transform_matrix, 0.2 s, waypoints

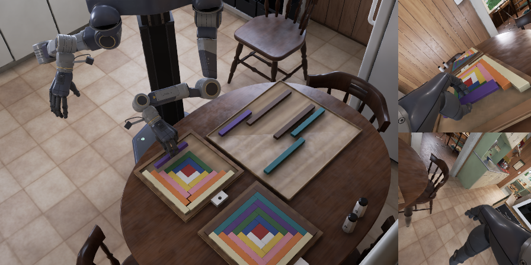R 332 -401 264, 0 0 -100, 88 -48 0, 96, tips 15 -12 123, 21 106 124, 4 106 125, -13 107 122, -28 104 102. L 496 -55 55, 31 18 -93, -80 -49 -36, 18, tips 15 -30 124, 24 -63 126, 6 -64 125, -10 -43 56, -22 -42 51. Base. Camera 1575 -97 1434, -64 10 -76, 21 98 -5
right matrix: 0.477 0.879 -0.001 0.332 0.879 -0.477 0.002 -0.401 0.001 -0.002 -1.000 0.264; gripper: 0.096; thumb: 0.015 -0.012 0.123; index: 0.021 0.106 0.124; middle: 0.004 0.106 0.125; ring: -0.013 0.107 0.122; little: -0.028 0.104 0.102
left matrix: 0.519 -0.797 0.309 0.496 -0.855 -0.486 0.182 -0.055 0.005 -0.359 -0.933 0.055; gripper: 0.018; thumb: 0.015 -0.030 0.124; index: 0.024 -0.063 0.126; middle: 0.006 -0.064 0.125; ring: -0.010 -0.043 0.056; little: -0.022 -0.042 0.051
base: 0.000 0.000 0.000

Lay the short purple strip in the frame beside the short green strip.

right matrix: 0.479 0.878 -0.003 0.332 0.878 -0.479 0.000 -0.400 -0.002 -0.003 -1.000 0.264
left matrix: 0.539 -0.785 0.306 0.502 -0.842 -0.516 0.158 -0.055 0.034 -0.343 -0.939 0.035; gripper: 0.004; thumb: 0.017 -0.039 0.122; index: 0.024 -0.057 0.124; middle: 0.006 -0.060 0.123; ring: -0.011 -0.042 0.056; little: -0.022 -0.041 0.051
base: 0.000 0.000 -0.001
